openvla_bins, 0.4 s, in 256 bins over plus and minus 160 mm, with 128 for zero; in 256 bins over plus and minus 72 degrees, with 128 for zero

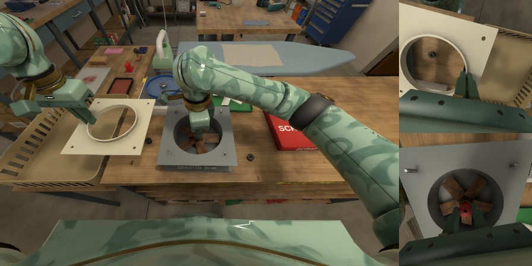R -6 -9 442, 1 55 84, -16 -82 54, 28. L -324 -39 390, 0 54 84, -100 -1 1, 3. Base. Camera 447, 0 -55 -84

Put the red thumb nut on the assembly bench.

144 106 106 128 131 132 2 128 128 128 128 128 128 0 128 128 128
